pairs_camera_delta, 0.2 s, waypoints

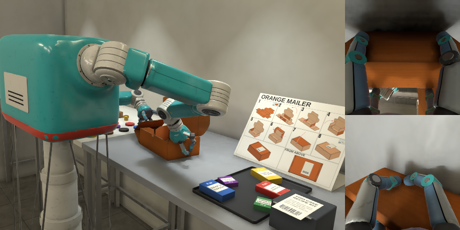R 62 149 1294, 37 80 48, -93 28 25, 12, tips 0 -12 120, 12 0 120, 0 13 120, -11 0 120. L -96 52 1492, 44 67 -60, 38 47 80, 126, tips 0 73 123, 73 0 123, 0 -72 123, -73 0 123. Base. Camera 448, 4 -98 -21

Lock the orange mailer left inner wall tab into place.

R: position x=+0 y=+1 z=+0 rotation rx=-0.2 ry=-0.1 rz=-0.4 grip=-12 thumb thumb_x=+0 thumb_y=+24 thumb_z=-19 index index_x=-34 index_y=+0 index_z=-32 middle middle_x=+0 middle_y=-33 middle_z=-29 ring ring_x=+33 ring_y=+0 ring_z=-32 | L: position x=+2 y=-1 z=-4 rotation rx=+0.0 ry=+0.0 rz=+0.0 grip=-5 thumb thumb_x=+0 thumb_y=-9 thumb_z=+0 index index_x=-8 index_y=+0 index_z=+0 middle middle_x=+0 middle_y=+8 middle_z=+0 ring ring_x=+9 ring_y=+0 ring_z=+0
